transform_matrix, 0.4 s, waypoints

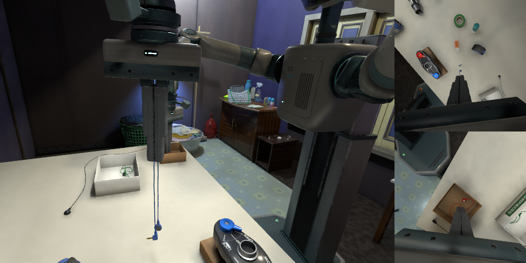R 608 -74 32, 0 0 -100, 81 58 0, 0. L 674 376 233, 0 0 -100, 96 -27 0, 1. Camera 692 700 383, -24 -91 -33, -97 24 5
right matrix: -0.581 0.814 0.003 0.608 0.814 0.581 -0.003 -0.074 -0.004 0.000 -1.000 0.032; gripper: 0.000
left matrix: 0.269 0.963 0.003 0.674 0.963 -0.269 -0.002 0.376 -0.001 0.003 -1.000 0.233; gripper: 0.001

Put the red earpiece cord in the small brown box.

right matrix: -0.359 0.933 -0.005 0.575 0.933 0.359 0.001 -0.070 0.003 -0.004 -1.000 0.032; gripper: 0.002
left matrix: 0.269 0.963 0.003 0.674 0.963 -0.269 -0.001 0.376 0.000 0.003 -1.000 0.232; gripper: 0.004
